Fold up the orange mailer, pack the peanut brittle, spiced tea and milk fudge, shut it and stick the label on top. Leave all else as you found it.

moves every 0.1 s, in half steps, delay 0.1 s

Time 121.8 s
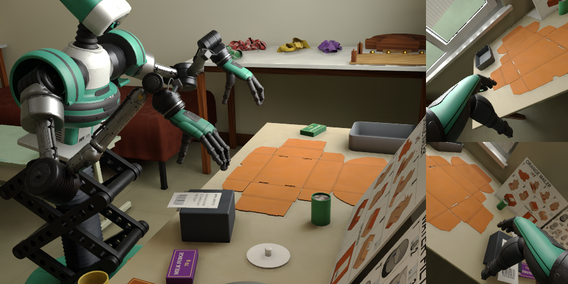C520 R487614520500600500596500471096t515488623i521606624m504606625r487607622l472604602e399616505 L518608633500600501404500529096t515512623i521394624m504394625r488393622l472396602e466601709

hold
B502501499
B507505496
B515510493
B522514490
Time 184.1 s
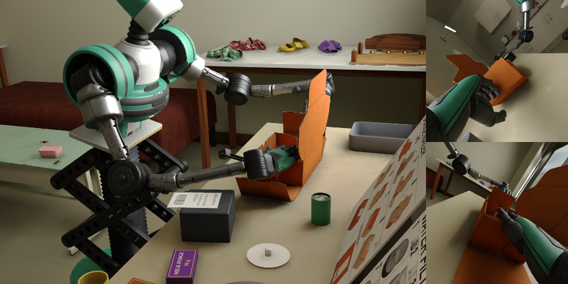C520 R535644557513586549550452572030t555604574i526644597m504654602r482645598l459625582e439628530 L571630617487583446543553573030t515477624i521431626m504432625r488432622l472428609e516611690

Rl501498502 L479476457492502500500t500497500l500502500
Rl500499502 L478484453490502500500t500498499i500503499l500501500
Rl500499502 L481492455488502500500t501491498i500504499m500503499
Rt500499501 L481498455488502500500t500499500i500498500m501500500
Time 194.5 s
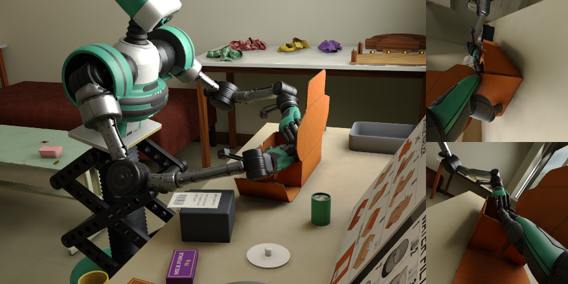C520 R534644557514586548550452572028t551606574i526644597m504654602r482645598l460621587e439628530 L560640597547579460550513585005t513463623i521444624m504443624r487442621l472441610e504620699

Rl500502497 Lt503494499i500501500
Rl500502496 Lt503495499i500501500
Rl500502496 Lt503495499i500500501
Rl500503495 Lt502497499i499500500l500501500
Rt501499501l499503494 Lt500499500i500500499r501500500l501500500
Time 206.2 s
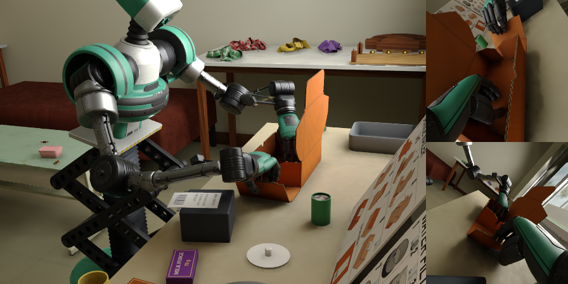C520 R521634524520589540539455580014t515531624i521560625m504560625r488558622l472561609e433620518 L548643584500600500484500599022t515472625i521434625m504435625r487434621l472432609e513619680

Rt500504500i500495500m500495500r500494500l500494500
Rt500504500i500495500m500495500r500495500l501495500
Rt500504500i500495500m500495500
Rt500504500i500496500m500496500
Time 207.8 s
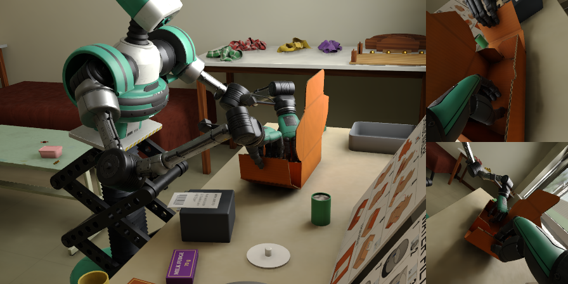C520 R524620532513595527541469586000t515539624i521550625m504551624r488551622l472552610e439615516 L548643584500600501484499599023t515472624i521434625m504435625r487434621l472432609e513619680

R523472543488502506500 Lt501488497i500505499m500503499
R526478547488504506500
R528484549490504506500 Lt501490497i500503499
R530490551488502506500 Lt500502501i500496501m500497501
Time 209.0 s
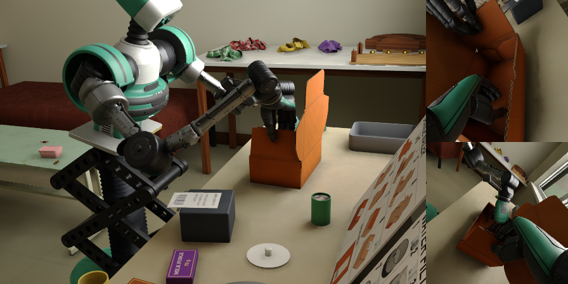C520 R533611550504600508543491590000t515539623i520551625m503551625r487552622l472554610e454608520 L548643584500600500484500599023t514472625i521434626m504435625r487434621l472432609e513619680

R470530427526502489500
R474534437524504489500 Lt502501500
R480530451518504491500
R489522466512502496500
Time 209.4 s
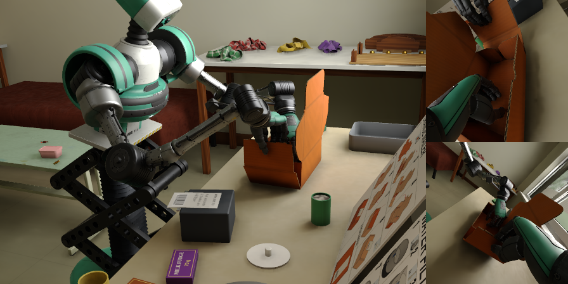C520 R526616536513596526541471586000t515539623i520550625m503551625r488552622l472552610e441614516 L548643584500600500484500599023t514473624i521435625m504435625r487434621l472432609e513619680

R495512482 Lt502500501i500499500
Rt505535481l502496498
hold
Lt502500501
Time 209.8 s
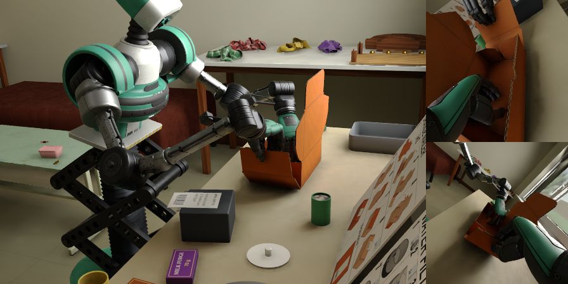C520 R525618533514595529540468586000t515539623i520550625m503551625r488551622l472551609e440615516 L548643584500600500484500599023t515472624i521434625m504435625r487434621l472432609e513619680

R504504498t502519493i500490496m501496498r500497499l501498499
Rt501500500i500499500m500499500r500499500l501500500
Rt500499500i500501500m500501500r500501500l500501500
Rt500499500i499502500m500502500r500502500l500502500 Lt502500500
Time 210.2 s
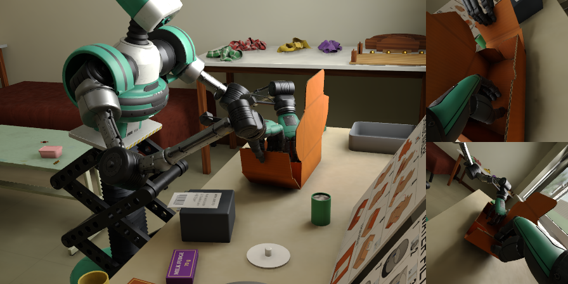C520 R525618533514595529541468585000t515536624i520551625m503552625r487552622l472552609e440615516 L548643584500600500484500599023t515472625i521434625m504435625r487434621l472432609e513619680

Rt500499499i500502499m500503499r500503500l500502500
Ri500503500m500503500r500503500l500503500
Rt500492500i500510500m500510500r501508499l499511500
Rt500490501i500512501m500511501r501508499l500512500
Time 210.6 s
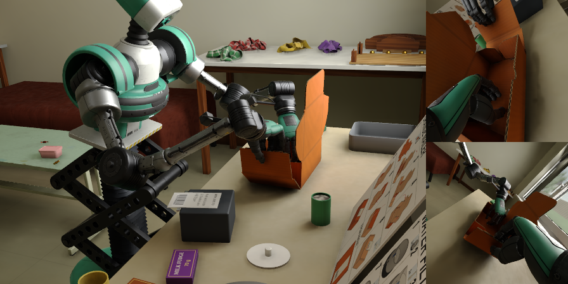C520 R525618533514595529541468585007t515534623i520556625m503556625r487556622l472557609e439615516 L548643584500600500484500599023t515472624i521434625m504435625r487434621l472432609e513619680

Rt500493501i501510501r500509500
Rt500498500i501505500m501504500r500507500l501506500
Li500501500
Rr500502500
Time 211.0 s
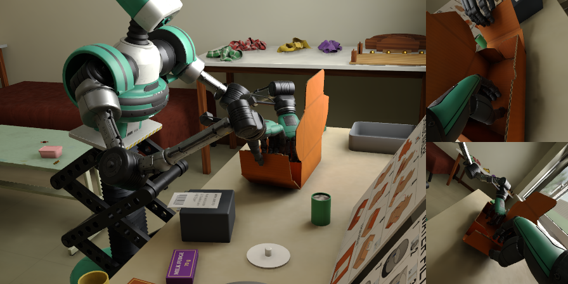C520 R525618533514595529541468585022t515528624i521565625m504565625r488565621l473567609e439615516 L548643584500600500484500599023t515472624i521434625m504435625r487434621l472432609e513619680

Rm500501500 Lt502499500
hold
R500492496
R498474490498500500500
R495464480500500500500
R493466468504500498500
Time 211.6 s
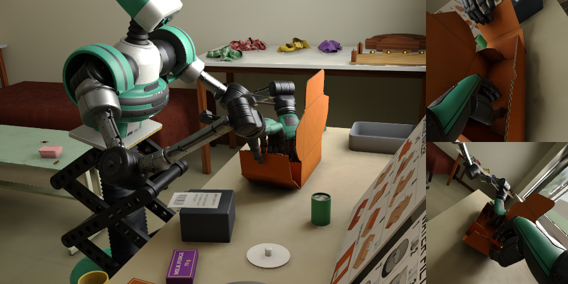C520 R524614532514595528541468585023t515528624i521565625m504566625r488566621l473568609e440613515 L548643584500600500484500599023t515473624i521435625m504435625r487434621l472432609e513619680

R488480452512502496500
R484498434520504491500 Lt502498501
R486518432520504487500
R492534446518502485500
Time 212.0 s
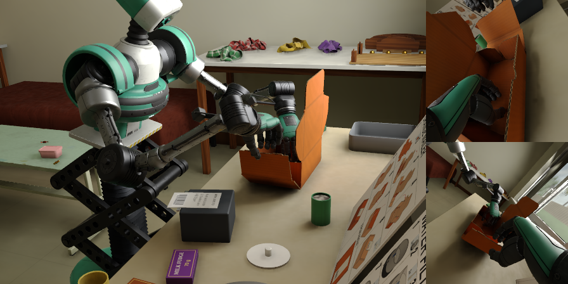C520 R521611521520591537541458581023t515528624i521565625m504566625r488566621l473568609e437613513 L548643584500600500484500599023t515472624i521435625m504434625r487434621l472432609e513619680

R501550474512500486500
R510568500505496484500
R515576518501496482500 Li500499500
R519574525499496484500
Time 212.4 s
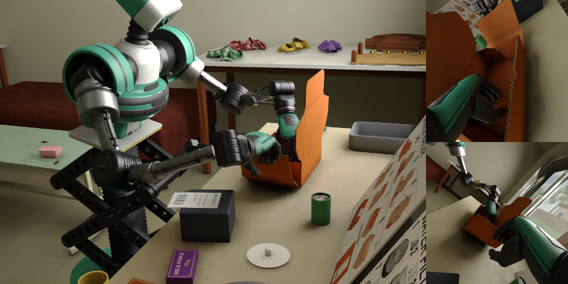C520 R522620517528585544536448578023t515528624i521565625m504566625r488566621l473568609e436616515 L548643584500600501484500599022t515472625i521435625m504434625r487434621l472432609e513619680

R519558529498498490500
R519536533 Lt502499500
R519510533
R519486533
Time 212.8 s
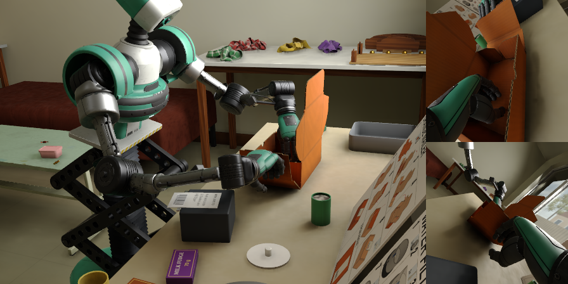C520 R526632524534583544530446579023t515528624i521565625m504566625r488566621l473568609e435622521 L548643584500600501484499599022t515472625i521434625m504434625r487434621l472432609e513619680

R519472535 Lt501499499
R521470539502498498500
R523476543504498494500
R525482545506498490500
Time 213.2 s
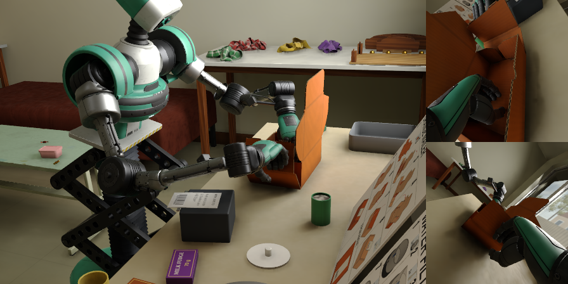C520 R529627531534583544529446579022t515528624i521565625m504566625r488566621l473568609e437623522 L548643584500600500484500599023t515472624i521434625m504435625r487434621l472432609e513619680

R523492543508498490500
R523498543510498492500
R521504539508500494500 Lt502498501
R517506537504500494500e500510512
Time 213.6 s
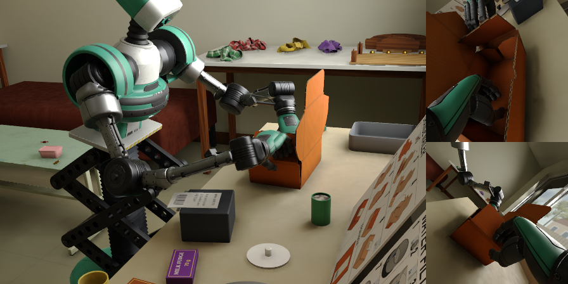C520 R534624541539578549524440576022t515528624i521565625m504566625r488566621l473568609e439625526 L548643584500600500484500599023t515473624i521434625m504435625r487434621l472432609e513619680

R513506534i501501501
R511508532500500498500
R511508526i501503501 Lt502498500
R506506512
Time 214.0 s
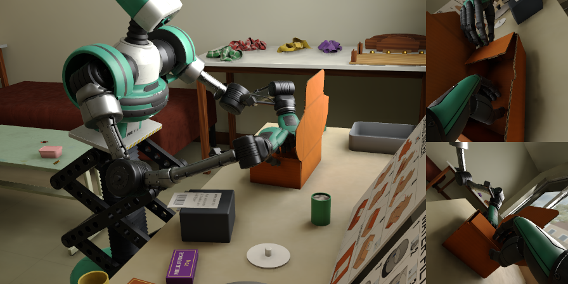C520 R536624548542576550522438575023t515528624i521566626m504566625r488566621l473568609e440627529 L548643584500600500484500599023t515472624i521434625m504435625r487434621l472432609e513619680

hold
Rt500501500i499498500r500498500l500498500
Rt501505499i499495499m500499500r500494500l500494500
R504506502496500500500t501507499i499494499
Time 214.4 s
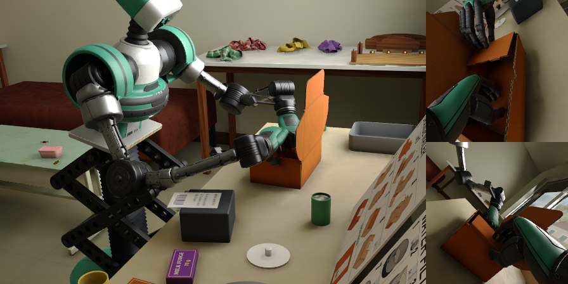C520 R537624550542576550522438575025t515527624i521567626m504566625r488565621l473567609e440627529 L548643584500600501484500599023t515472624i521434625m504434625r487434621l472432609e513619680

R504508504488502498500 Li500501500
R502508506480504495500i500496499
R502510508474508493500
R502514510470508491500
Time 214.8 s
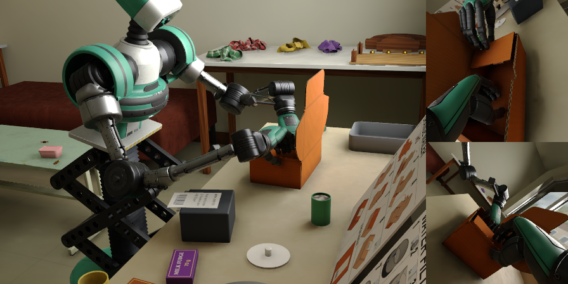C520 R537625550546580538523447582021t515529624i521564625m504565625r488560621l473562609e437628528 L548643584500600500484500599023t515472624i521435625m504434625r487434621l472432609e513619680

R502516512468508491500t500505499
R504516512470508493500t501502500i500499500
R504516510478506497500t501501500m500501500 Lt502497501
R506514508486502498500t501501500i500501500 Li500500501
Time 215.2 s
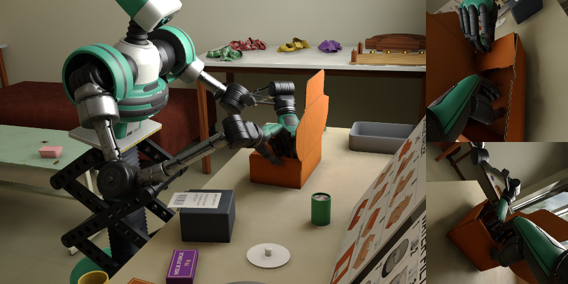C520 R537626551552583520525463589021t514528624i521563625m504565625r488560621l473562609e434628527 L548643584500600500484500599022t515472624i521435625m504434625r487434621l472432609e513619680

R506512504t501501500
Ri500501500 Lt502498500
Rt502505499 Li500500499
Rt502509498i500498500m500499500 Li500499499
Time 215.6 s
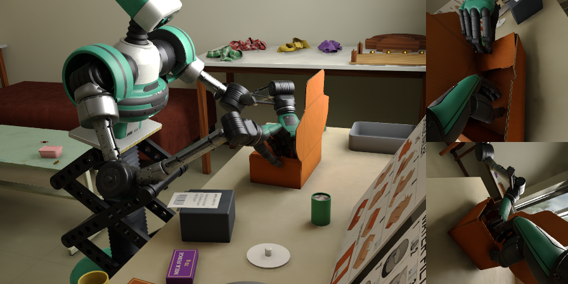C520 R537627551553583516525466591024t514526624i521564625m504566625r488560621l473562609e433628527 L548643584500600500484500599022t515472625i521435626m504434625r487434621l472432609e513619680

R504510502498502500500
R504512504494502498500
R504516506488504494500t502507499 Lt503498499
R504522506482506493500
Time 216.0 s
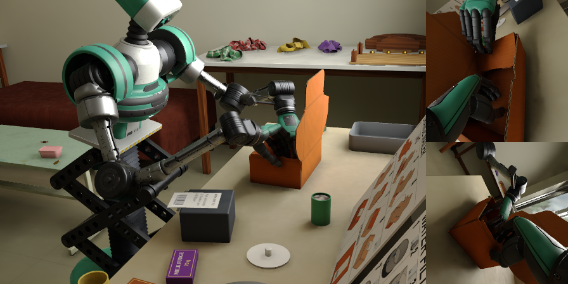C520 R537627551555582511527470592022t513527624i520563625m504565625r488560621l473562609e432628526 L548643584500600501484499599022t515472625i521434625m504434625r487434621l472432609e513619680

R504526506480508491500
R504526506478510491500t503506499 Lt503498500
R504524506480508491500t503505499i501500500
R504520506486506494500
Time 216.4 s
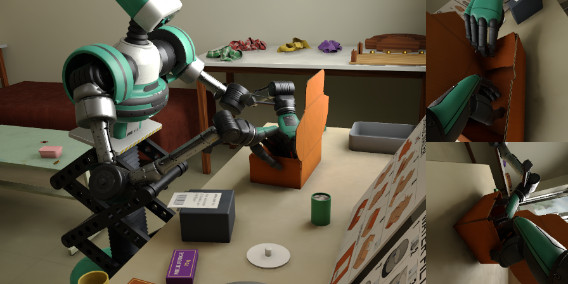C520 R537630551561579496531481593022t513527624i520563625m504565625r488560621l473562609e428629527 L548643584500600500484500599023t515472624i521434625m504435625r487434621l472432609e513619680

R504516504492504496500t503504500
Rt503505500i500499500
Rt504507499 Li500501500
Li500501501
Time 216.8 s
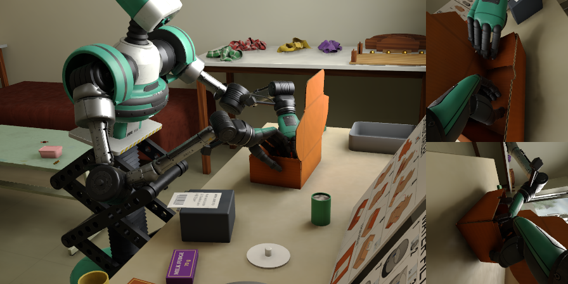C520 R537631551563577491532485593024t514526624i521564625m504565625r488560621l473562609e426630527 L548643584500600500484500599023t515472624i521434625m504435625r487434621l472432609e513619680

Rt503506499
R504514500t503509498i500498499
R504524498500500502500t503510498
R504532496
R504536494i500498500 Li500499500
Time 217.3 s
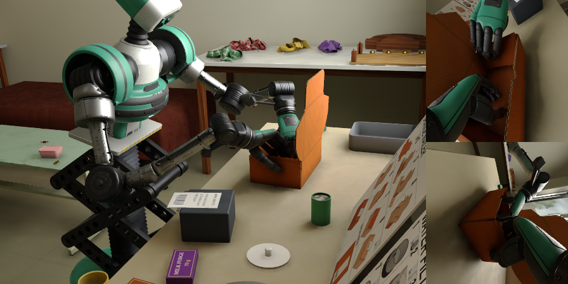C520 R537633551563577490533485593022t514527624i521564625m504565625r488560621l473562609e426630527 L548643584500600500484500599023t515473624i521435626m504434625r487434621l472432609e513619680

R504538494498500504500 Lt504497500
R504538492i500495499
R504532492t503506499 Lt504497500
Rr500499500
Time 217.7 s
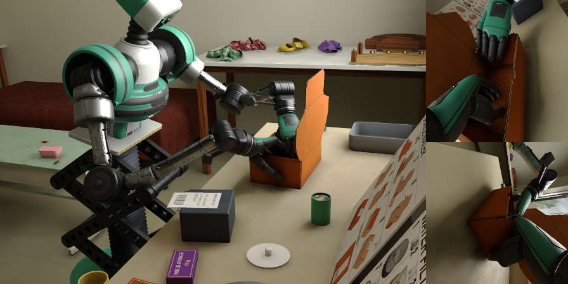C520 R537638550563577490533486593021t514529624i521566626m504565625r488561621l473562609e424631528 L548643584500600500484500599022t515472624i521434626m504434625r487434621l472432609e513619681

hold
hold
R502508496t504515496i500489497m500497499r500497499
R502504496t505526491i499483495m500494498r500496498
R504504496t505526490
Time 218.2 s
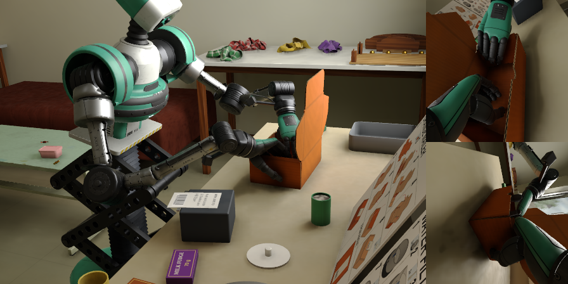C520 R537639550562577490533486593019t515531624i521565625m504564625r488560621l473562609e424631528 L548643584500600500484500599022t515472624i521434626m504434625r487434621l472432609e513619680

Rt505528489i499482494m500493498r500496498l500499500 Lt504497501
Rt505529488i500482494l499498500
Rm501494498 Li500500499
Rt506530487i499483494 Lt503498500
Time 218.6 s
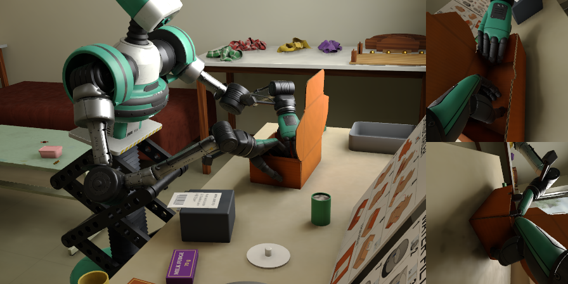C520 R537639550562578489533487593013t515533623i522561625m504560624r487558620l472560609e424631528 L548643584500600500484500599022t515471625i521435626m504434625r487434621l472432609e513619680

Rt506531486i498483493r501496499
Ri498483493m500494497 Li500500501
Rt506532485i499482493 Lt503498499i500500501
Rt506530487i499484494m500495498
R502508500t505523491i499488496m500497499r500497499
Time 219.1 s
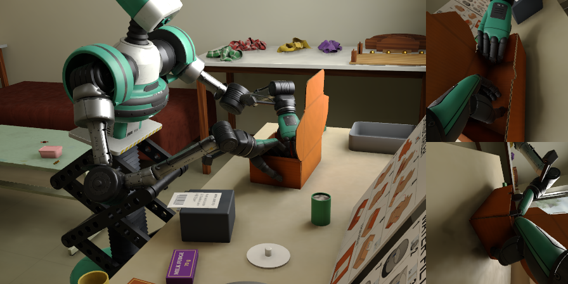C520 R537639550562578489533487593012t515534623i521561625m504560624r488558621l472560609e424631528 L548643584500600501484499599022t515472625i521434626m504434625r487434621l472432609e513619680

R502514500502500498500t504518494i499491497m500498500r500498499
Rt504514495i500493497m500499499
R504514500t504512496i500494498m500500499r500498500
Rt505510497i500495498r500499500
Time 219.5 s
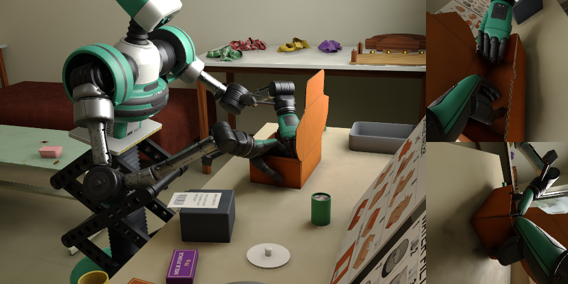C520 R537639550562578488534487593013t514533623i521561625m504560624r488558621l472560609e424631528 L548643584500600500484500599022t515472624i521435626m504434625r487434621l472432609e513619680

Rt504509498i500496499m500501500 Lt502498500i500499500
Rt505512497i500494499m500500501r500498499
Rt506524491i499488496m500496499r500497499
Rt507535483i499482493m500492497r501495498
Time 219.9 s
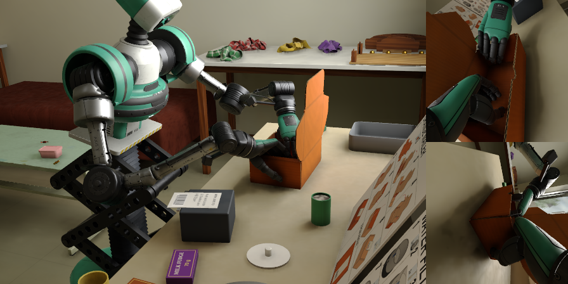C520 R537639550562578489534486593013t514532623i521561625m504561624r487558621l472560609e424631528 L548643584500600500484500599022t515472624i521434625m504434625r487434621l472432609e513619680

Rt507535483
Rt508536483i499482493m500493498l500498500
Rm500494498
hold
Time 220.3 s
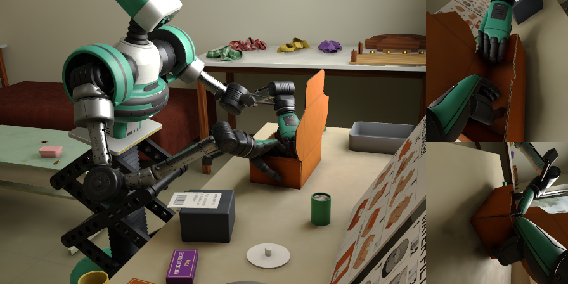C520 R537639550561578488535487593008t514535623i521558624m504558624r488557620l472559609e424631528 L548643584500600500484500599022t515472624i521434625m504434625r487434621l472432609e513619680

Rt508535482i500484493
hold
R504512500 Lt502498501
R504506500
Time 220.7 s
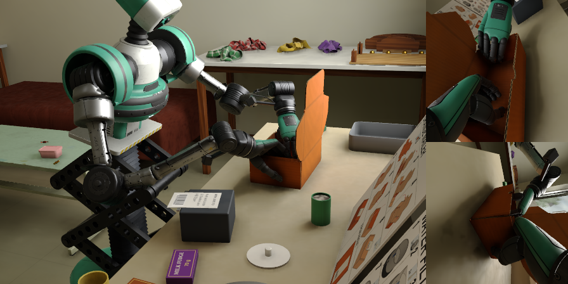C520 R537639549561578488535487593007t514535623i522557625m504558624r488557620l472558609e424631528 L548643584500600500483500599022t515472624i521434625m504434625r487434621l472432609e513619680

R504500502
R504500502
Lt502499500i500501500
hold
hold
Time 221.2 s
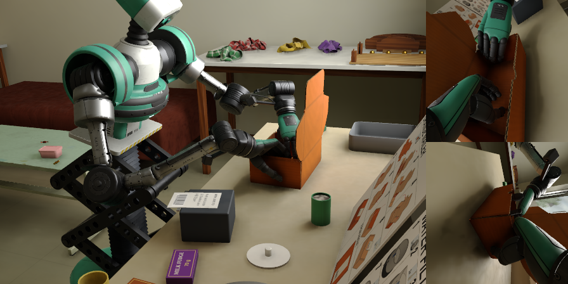C520 R537639549561578488534487593007t515535623i522557625m504558624r488557620l472558609e424631528 L548643584500600501484499599022t515472625i521435625m504434625r487434621l472432609e513619680

hold
R502508502t506528488i498488495m500496498
R502514502t506521492i498492497m500498499r500498499
Rt505516494i498494498m500499499
R504514502t505514496i499496499m501500500r500499500 Lt502499500
Rt505511497i500497499
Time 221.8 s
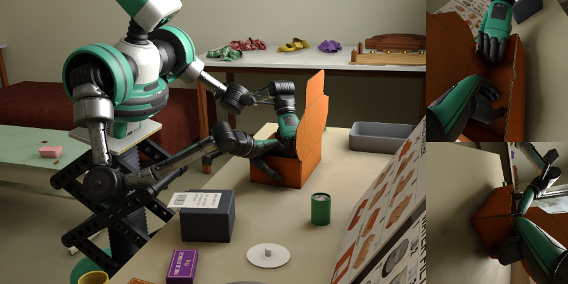C520 R537639550562578488535487593009t515534623i521558625m504558624r488557620l472558609e424631528 L548643584500600500484500599022t515472625i521435625m504434625r487434621l472432609e513619680

R504514500t505510497i500498499m500501500
Rt506513496i500496499m500500499
Rt507525490i499490496m500496498r500497499 Li500499500
Rt508535483i499483493m500493497r500495498
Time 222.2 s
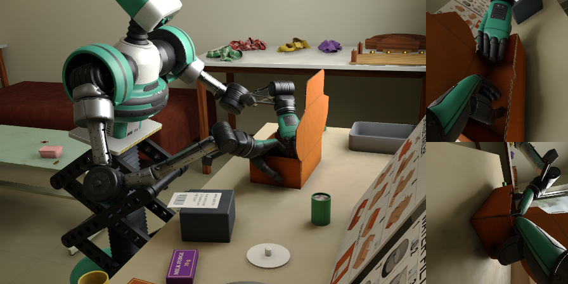C520 R537639550562578488534487593011t515533623i521559625m504559624r488558621l472558609e424631528 L548643584500600500484500599022t515472624i521435625m504434625r487434621l472432609e513619680

Rt508536482
Rt508536482m500494498l500499500
hold
hold
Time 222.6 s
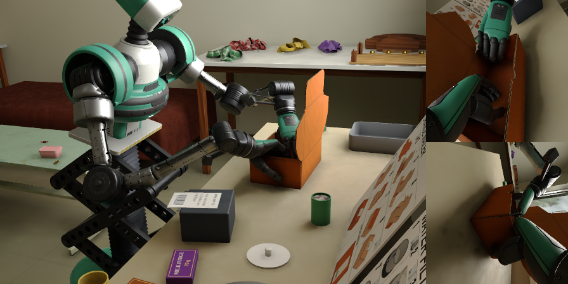C520 R537639549561578488535487593005t515535623i521555624m504556623r488556620l472558609e424631528 L548643584500600500484500599022t515472624i521434625m504434625r487434621l472432609e513619680

R504508502
R504504502
R504500502
R504498502
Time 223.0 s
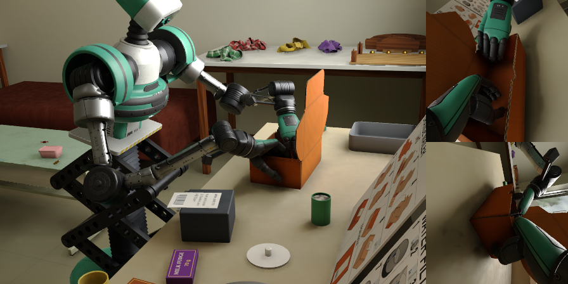C520 R537639549561578488535488593005t515536623i521556624m504556623r488556620l472558610e424631527 L548643584500600500484500599022t515472624i521435625m504434625r487434621l472432609e513619680

R504496502
Rm500494497
Rr501496498
Rl500498499
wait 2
R500500500
R500500496
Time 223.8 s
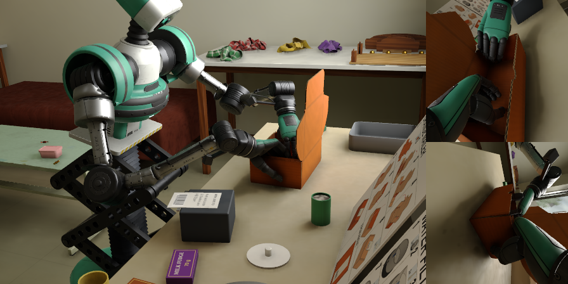C520 R537639549561578488534488593005t515536623i521556624m504556623r488556620l472557609e424631527 L548643584500600501484500599022t515472624i521435625m504434625r487434621l472432609e513619680

R500502496t507534482m501494497
Rl501498500 Lt502499500
hold
hold
Rl500498499
Li501500500
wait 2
R500506498
